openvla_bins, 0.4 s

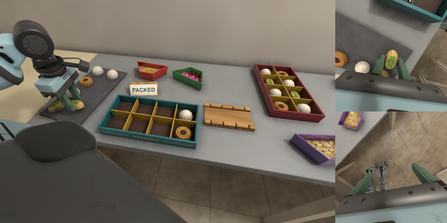R 436 134 55, 0 67 74, 81 43 -39, 110. L -314 -29 509, 0 67 74, -10 74 -67, 33. Base. Camera 406, 0 -67 -74

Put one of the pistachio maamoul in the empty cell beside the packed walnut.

128 128 128 128 128 128 255 172 109 104 128 129 129 74 128 128 128
